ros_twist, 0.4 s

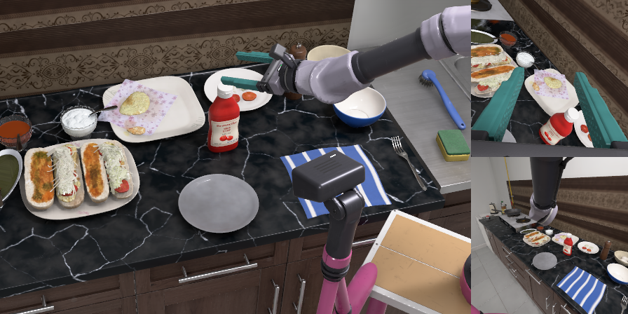R 242 579 409, 11 94 -31, 95 0 33, 60. Camera -983 -34 1425, 66 32 -68, 47 -88 4

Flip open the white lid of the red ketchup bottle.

twist: {linear: {x: 0.042, y: 0.022, z: -0.037}, angular: {x: -0.06, y: 0.01, z: 0.13}}
gripper: {position: 0.060}
